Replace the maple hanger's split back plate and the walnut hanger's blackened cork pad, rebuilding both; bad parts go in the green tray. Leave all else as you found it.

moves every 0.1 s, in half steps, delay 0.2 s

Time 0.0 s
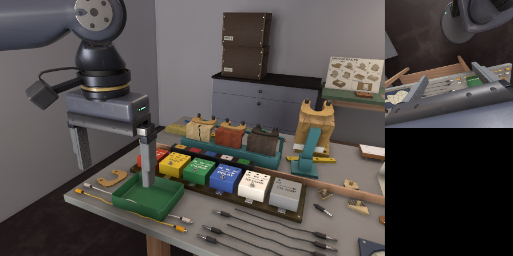C523 R470558338501600500408501538110e387499320

hold
B500501499
B500504496
B501509492
B502513488
B502517484
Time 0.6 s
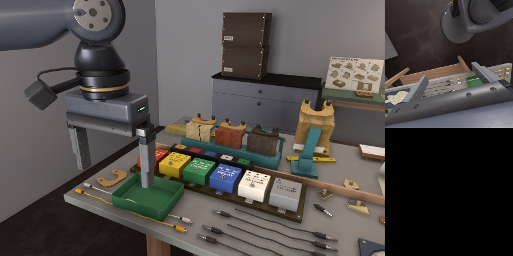C523 R469558338501600500408501539110e386499321

B503521480
B503526476
B504530473
B504533469
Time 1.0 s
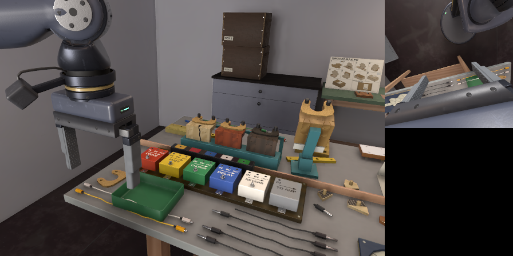C523 R463558338500600500411501545110e379499326

B505537465
B506541461
B506544459
B507548455
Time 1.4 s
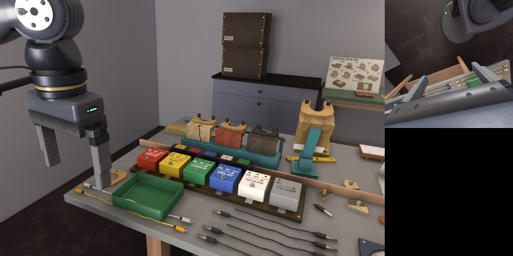C523 R453558339500600500415501553110e370499333

B508551453
B508553450
B508557446
B509560444
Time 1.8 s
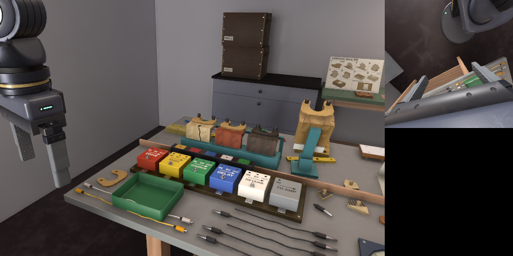C523 R437558342500600500424501565110e352499351

B510561443
B511563440
B511566437
B511567437
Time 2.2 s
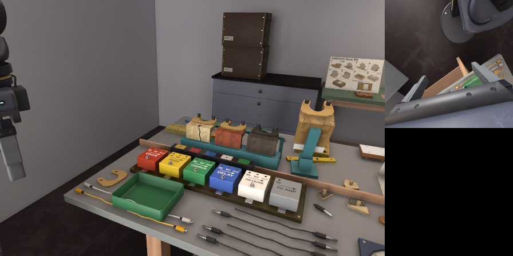C523 R419558348500600500437501578110e338499372

B511570434
B511570434
B512573432
B512572433
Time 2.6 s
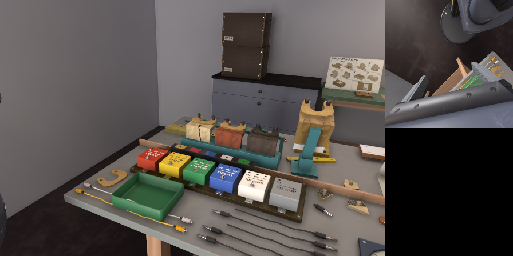C523 R401558359500600499454501589110e326499399

B513574430
B513574430
B513574430
B512574430
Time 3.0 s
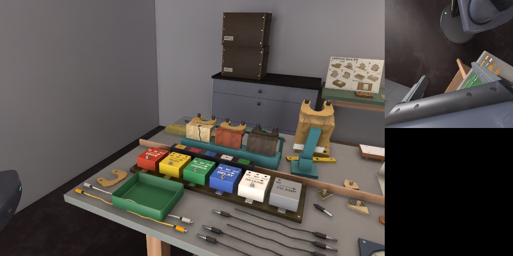C523 R385558375500600499474501596110e319499429

B512573431
B512572432
B512572432
B512571433
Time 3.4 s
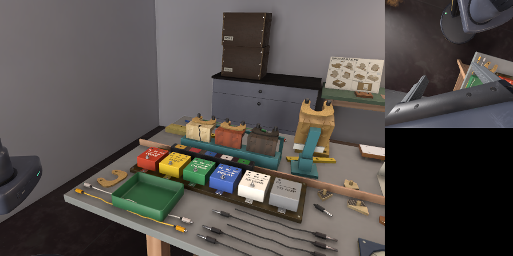C523 R372558393500600499495501600110e319499460

B512569435
B511567437
B510566438
B510564440
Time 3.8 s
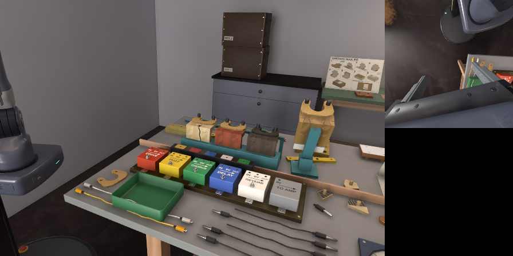C523 R364558413500600499515501599110e326499489

B510564440
B510559444
B509557446
B508554449
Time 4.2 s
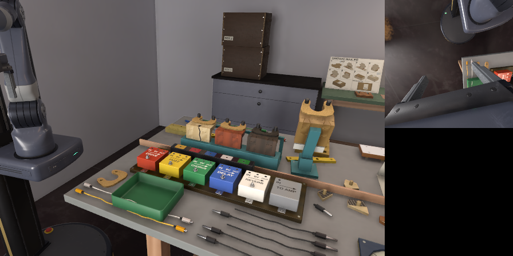C523 R360558432500600499533501595110e336499514

B507551452
B507549454
B507546457
B507543460
